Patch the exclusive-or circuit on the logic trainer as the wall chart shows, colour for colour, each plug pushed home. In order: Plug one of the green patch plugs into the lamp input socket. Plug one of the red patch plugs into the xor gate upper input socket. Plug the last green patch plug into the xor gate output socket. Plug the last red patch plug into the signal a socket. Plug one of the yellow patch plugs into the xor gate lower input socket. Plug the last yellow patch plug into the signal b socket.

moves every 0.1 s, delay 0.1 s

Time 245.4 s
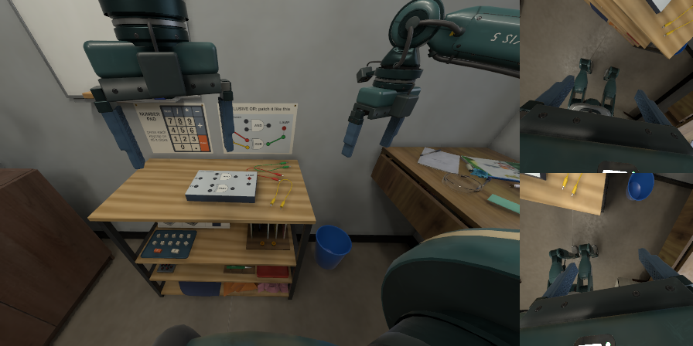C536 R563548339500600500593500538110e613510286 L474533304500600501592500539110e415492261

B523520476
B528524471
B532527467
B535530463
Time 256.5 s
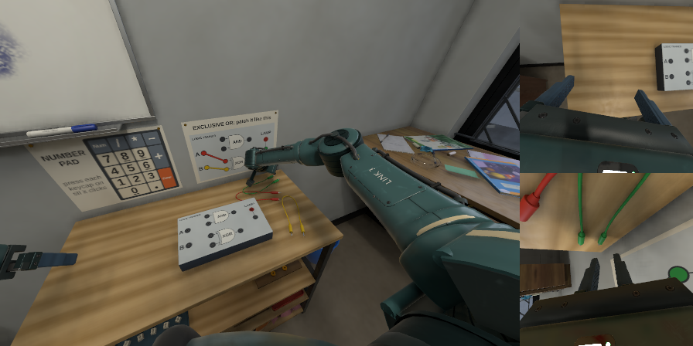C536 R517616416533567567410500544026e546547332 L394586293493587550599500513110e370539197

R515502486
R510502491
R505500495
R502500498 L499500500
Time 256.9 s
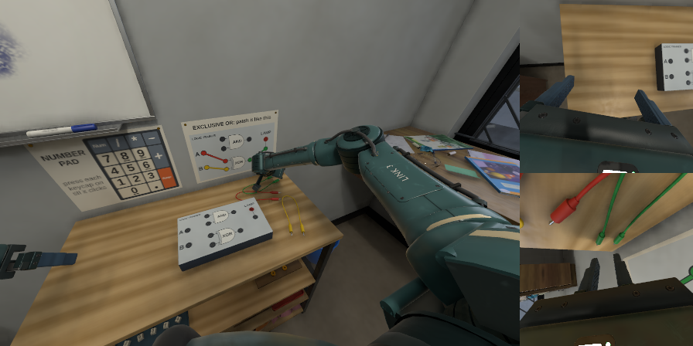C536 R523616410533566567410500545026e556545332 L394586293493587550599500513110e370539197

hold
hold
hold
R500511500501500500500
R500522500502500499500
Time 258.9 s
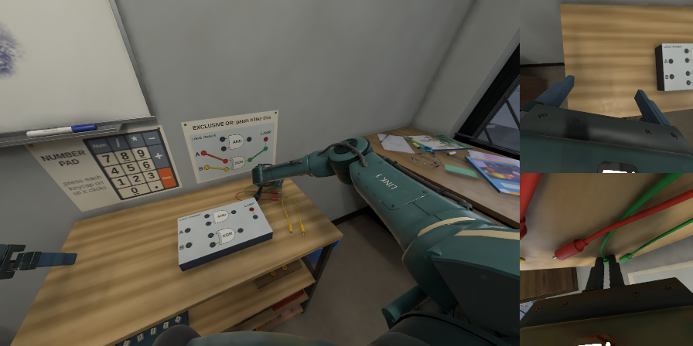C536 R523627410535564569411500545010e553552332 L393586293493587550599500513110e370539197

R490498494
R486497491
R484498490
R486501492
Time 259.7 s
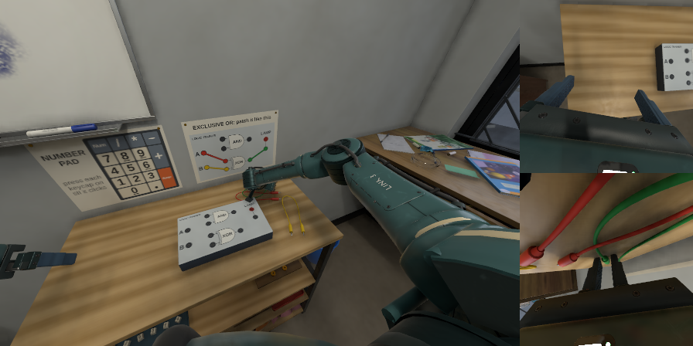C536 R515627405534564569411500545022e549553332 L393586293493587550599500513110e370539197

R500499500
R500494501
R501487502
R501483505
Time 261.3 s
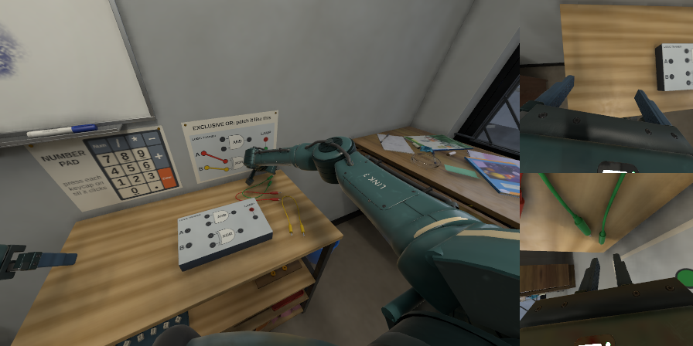C536 R517617418537567565413500549025e543552331 L393587293493587550599500513110e370539197

R498522497501500500500
R500518499
R500512500
R499507500
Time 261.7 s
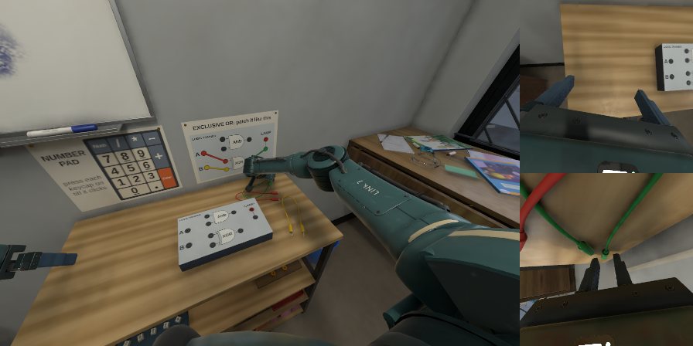C536 R517626417537566565413500549025e540558330 L393587293493587550599500513110e370539197

R500503500
hold
R500501500500500501474
hold
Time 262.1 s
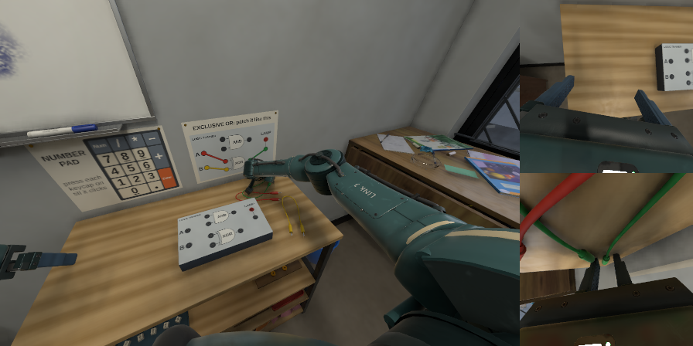C536 R517627417537566566413500549025e540558330 L393587293493587550599500513110e370539197

R500501500500500500500
hold
hold
hold
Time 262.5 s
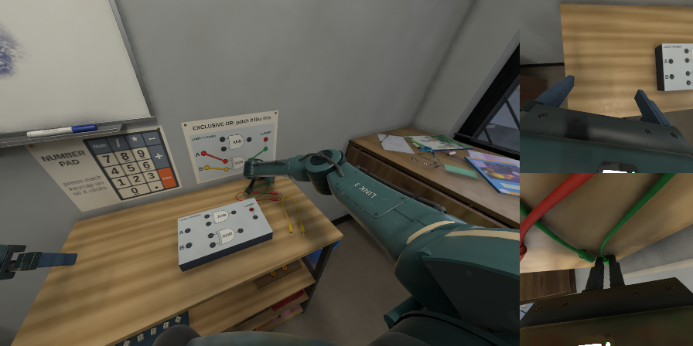C536 R517627417537566566413500549010e540558330 L393587293493587550599500513110e370539197

hold
hold
R500491500
R500481499500500501500
R499470496498501506500
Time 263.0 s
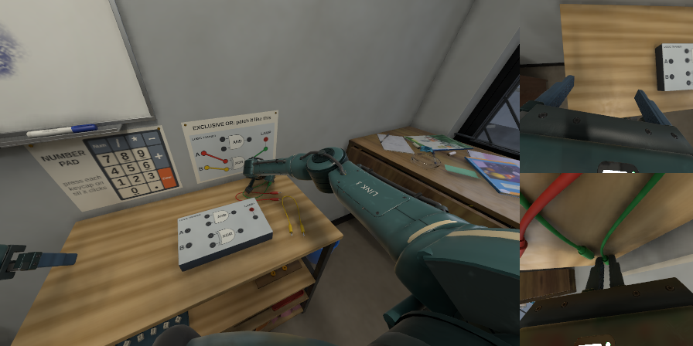C536 R517623417536566566413499549010e542555331 L393587293493587550599500513110e370539197

R498464491495501511500e528467505
R497462485492502516500
R496463479489504521500
R494468473487505523500
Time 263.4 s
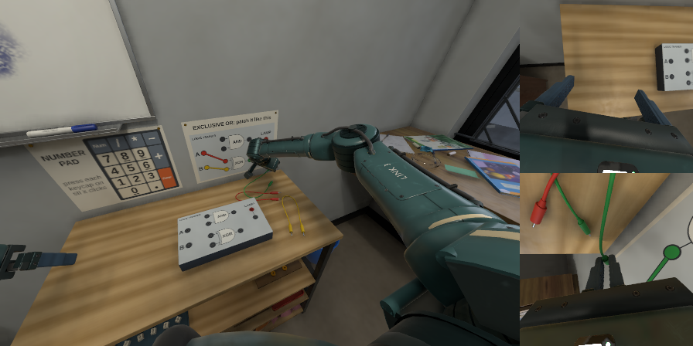C536 R515609412524577559416486552010e553545332 L393586293493587550599500513110e370539197

R492472469486505522500
R491476466485505521500
R490479463484505521500
R489483460483506521500
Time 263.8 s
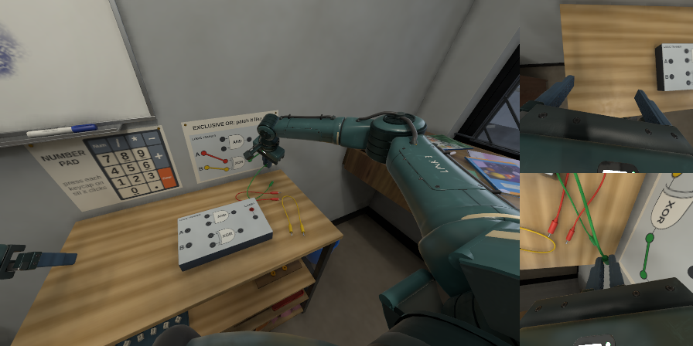C536 R511596396495592538429470564010e572538329 L393586293493587550599500513110e370539197

R488487458482506520500e522499494
R488492457480506519500e521501493
R488496458480506518500
R488501458479506517500
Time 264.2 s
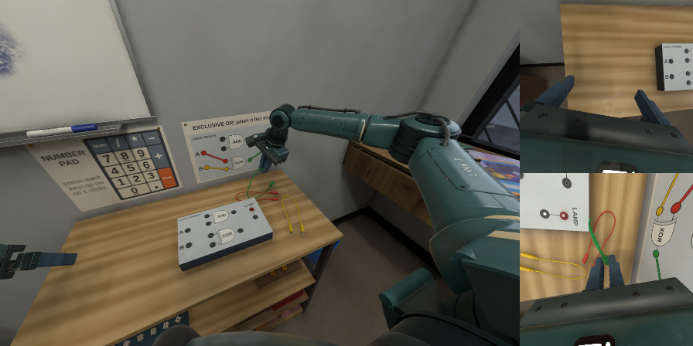C536 R505592378470594514445471578010e581539326 L393586293493587550599500513110e370539197

R488504459478506516500
R489508462478505515500
R490512465478505514500
R491517468476505514500
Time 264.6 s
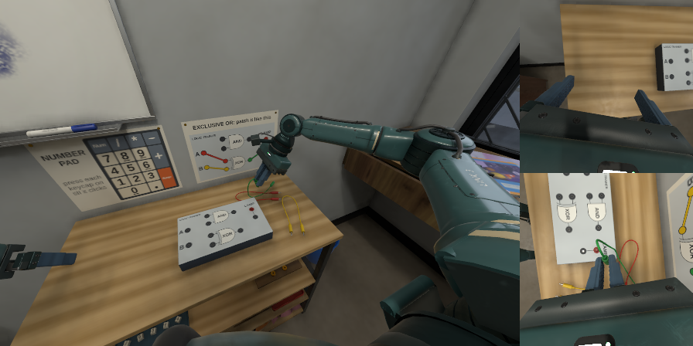C536 R500594363451587492456484588010e587544324 L393586293493587550599500513110e370539197

R491520472478504512500
R493524479486502508500e503515497
R496526486494501503500
R498521492
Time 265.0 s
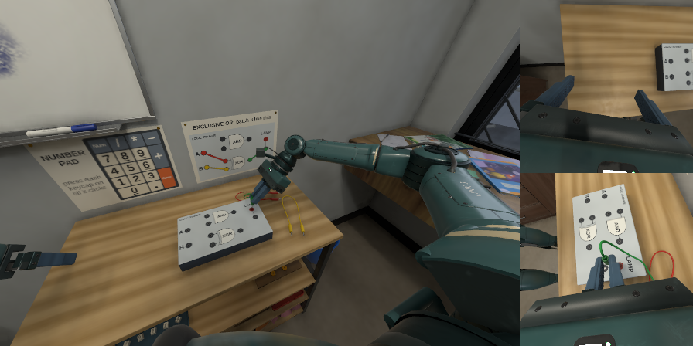C536 R497605352438574473462501592010e589553322 L393586293493587550599500513110e370539197

R499512497
R500505500
hold
hold
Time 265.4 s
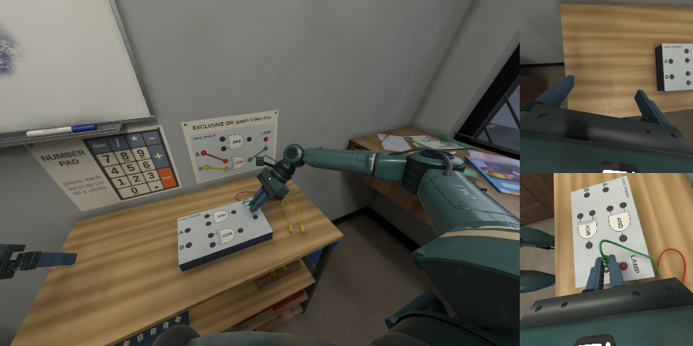C536 R496609351438574473462502593010e589554322 L393586293493587550599500513110e370539197

hold
hold
hold
hold
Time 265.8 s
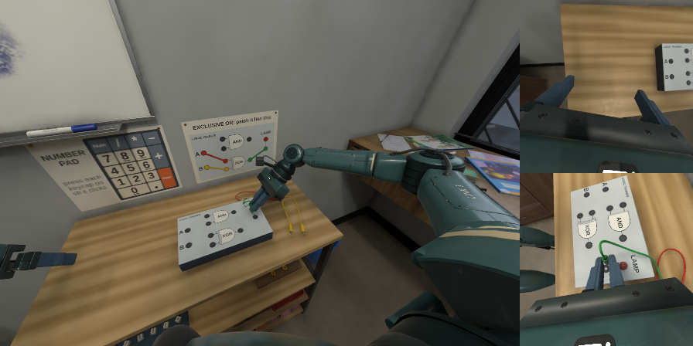C536 R496609351438574473462501593010e589554322 L393586293493587550599500513110e370539197

hold
hold
hold
hold
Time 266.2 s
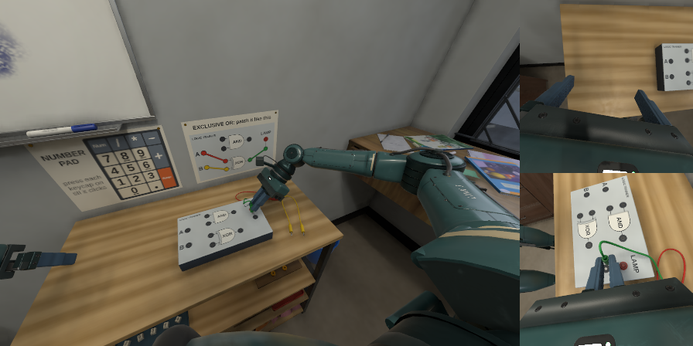C536 R496609351438574473462501593010e589554322 L393586293493587550599500513110e370539197

hold
R503500498500500501500
R505500497
R506499497
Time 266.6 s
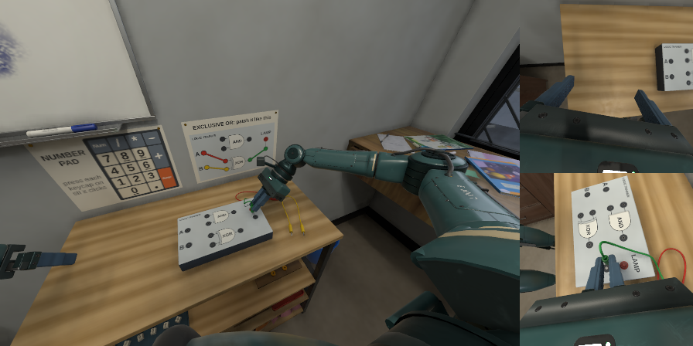C536 R498609350437573474462501593010e590554321 L393586293493587550599500513110e370539197

R505499498500499501500
R504500499
R502500499
hold
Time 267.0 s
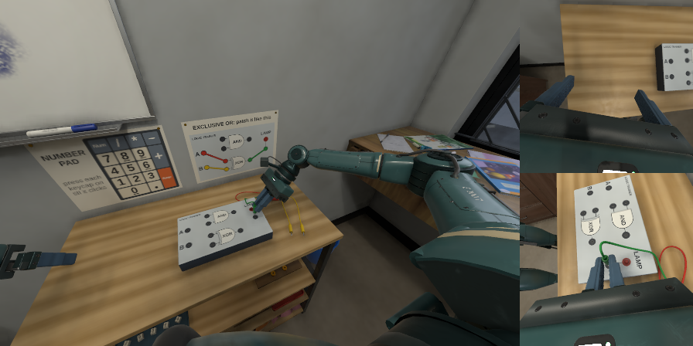C536 R499609350437573473461501592010e592554320 L393586293493587550599500513110e370539197

hold
hold
hold
hold
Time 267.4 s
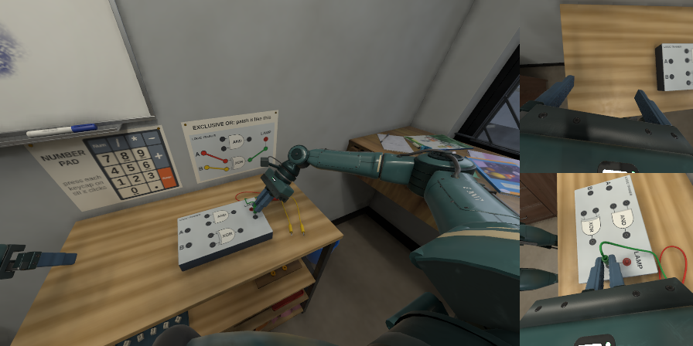C536 R499608350437573473461501592010e592554320 L393586293493587550599500513110e370539197

hold
hold
hold
R500503500
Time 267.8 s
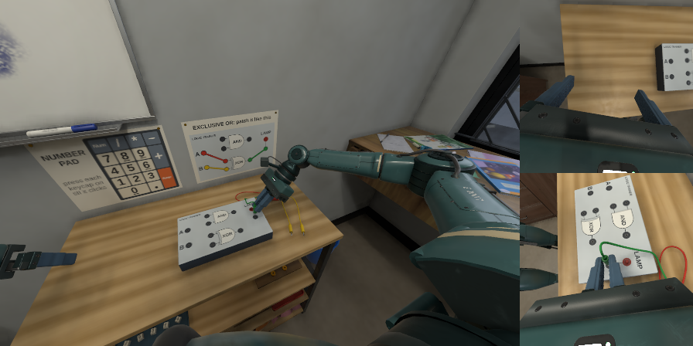C536 R499608350437573473461501592010e592554320 L393586293493587550599500513110e370539197

R500507501500500501500
R500508501
R500507500
R500508500
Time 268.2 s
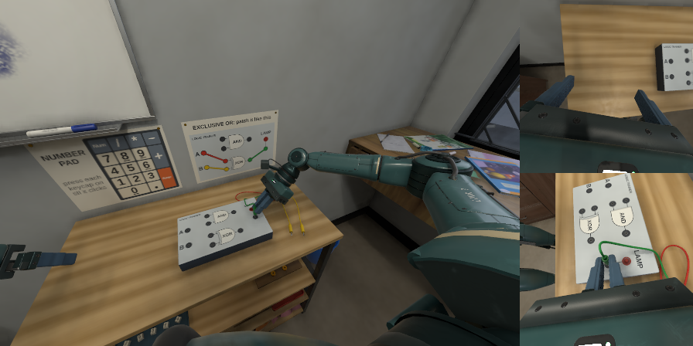C536 R499611350436572473461500592010e592555320 L393586293493587550599500513110e370539197

R500510500
R500514500
R499516500
R500516499
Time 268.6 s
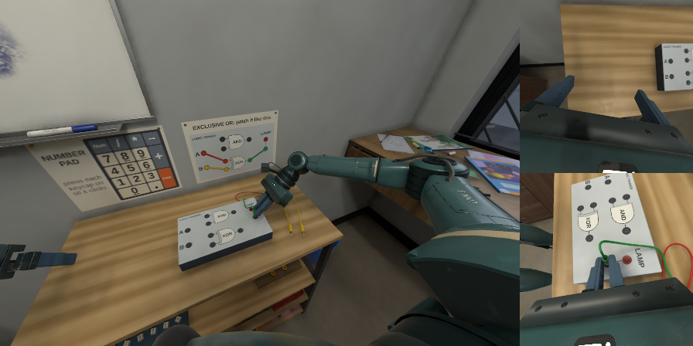C536 R499615350436572473461500592010e591558320 L393586293493586550599500513110e369539197

hold
R500505500
R500499500
R500497500e499493502
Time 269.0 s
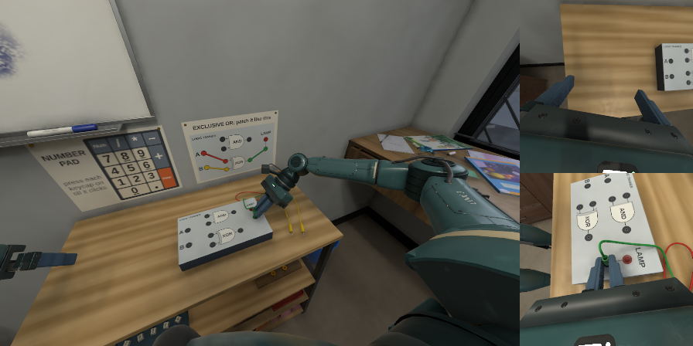C536 R499615350436572473461500592010e591558320 L393586293493587550599500513110e370539197

hold
hold
hold
R500497500500500500511
hold
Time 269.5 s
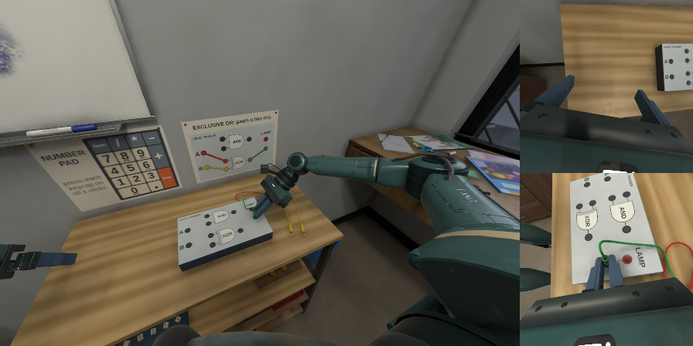C536 R499615350437573473461500592010e591556320 L393586293493587550599500513110e370539196

hold
hold
R504499502
R509493505
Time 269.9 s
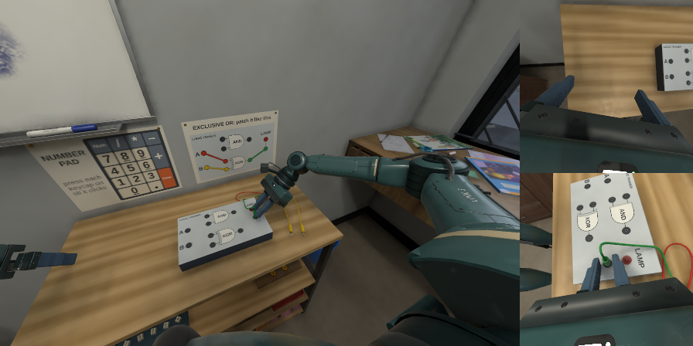C536 R499614350437573473461500592021e591556320 L393586293493587550599500513110e370539197

R515487511501500498500
R521483518503500495500
R522484523505500489500
R520488525508500481500
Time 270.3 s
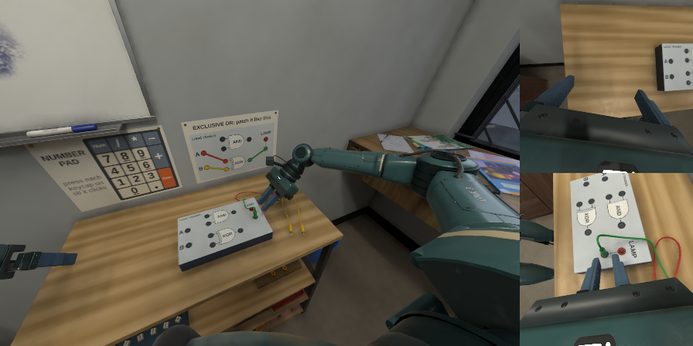C536 R507608356441577476462500592021e593552320 L393586293493587550599500513110e370539197

R516494526511500476500
R514498528512500475500
R512501529512500475500e472482515
R510503529512500475500e466482515
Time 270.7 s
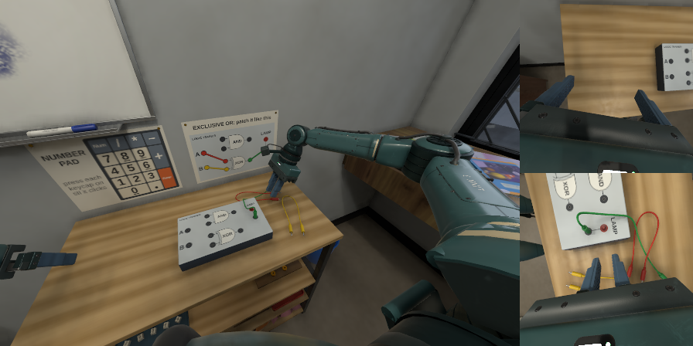C536 R514605367471595488461500592021e583544325 L393586293493587550599500513110e370539197

R508505529512500475504
R507508528511500474500
R505510526511500475500
R504511524512500475500
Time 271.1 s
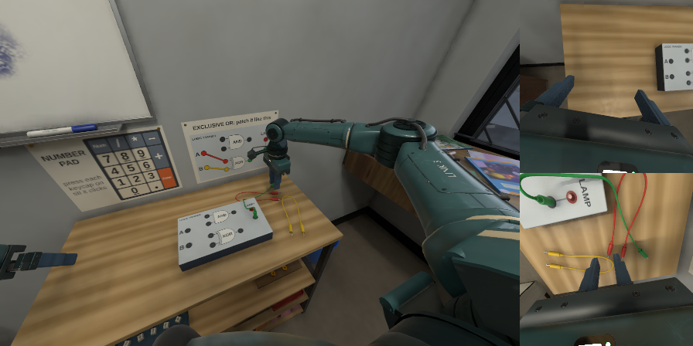C536 R518608380509599504461500592025e567541331 L393587293493587550599500513110e370539197

R503512521512500475500
R502513518511500475500
R501512514510499477500
R500510510509499481500
